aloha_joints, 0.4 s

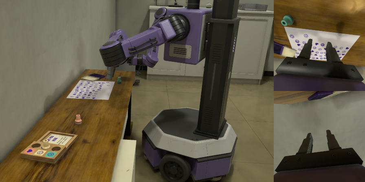R joints 96 23 36 119 -64 97 -73, 504 -28 114, 89 45 0, -45 89 -1, 44. L joints 57 57 109 129 -82 -115 127, 415 192 76, 18 8 -98, -36 93 1, 44. Torso joints 374. Base. Camera -344 1401 502, 42 -84 -34, -89 -45 3
[0.991, 0.998, 1.908, 2.247, -1.436, -2.015, 2.214, 0.47, 1.680, 0.400, 0.637, 2.076, -1.111, 1.698, -1.268, 0.47, 0.374, 0.000, 0.000, 0.000]

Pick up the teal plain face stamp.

[1.047, 0.651, 1.824, 2.083, -1.434, -2.097, 2.271, 0.47, 1.679, 0.400, 0.637, 2.075, -1.112, 1.698, -1.268, 0.47, 0.374, 0.000, 0.000, -0.001]
